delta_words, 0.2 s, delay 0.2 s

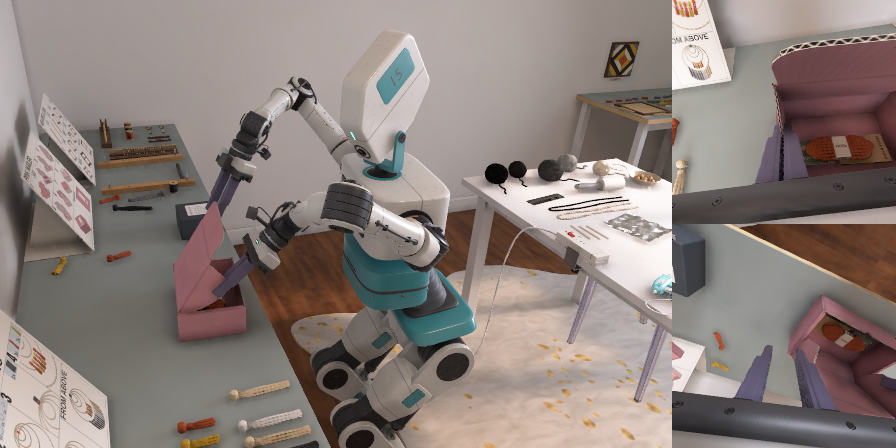R -305 703 1425, -41 88 -23, 58 6 -81, 35. L -247 780 1149, -70 68 -22, -33 -3 94, 2. Base. Camera 907, 2 46 89, 100 -4 0

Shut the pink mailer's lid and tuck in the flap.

R left 28 up 47 near 22 tipaway 7 ccw 31 tipleft 2 open 13 L down 1 tipaway 0 close 2
